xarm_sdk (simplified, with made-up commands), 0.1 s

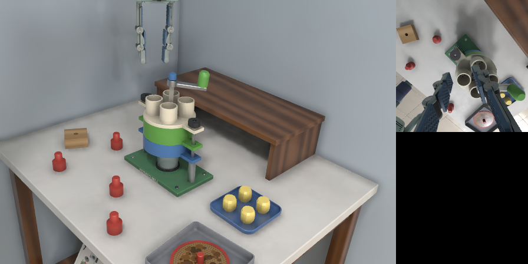R 582 79 289, 0 0 -100, 89 -45 0, 40. Base. Camera -9 -680 607, 62 63 -48, 73 -68 6
arm.set_servo_cartesian([581.5, 78.9, 288.8, -179.8, 0.0, 63.4])
arm.set_gripper_position(245)
base.move(0.0, 0.0, 0.0)

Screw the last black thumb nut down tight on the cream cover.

arm.set_servo_cartesian([581.1, 35.3, 304.7, -179.6, 0.0, 87.8])
base.move(0.0, -0.2, 0.0)
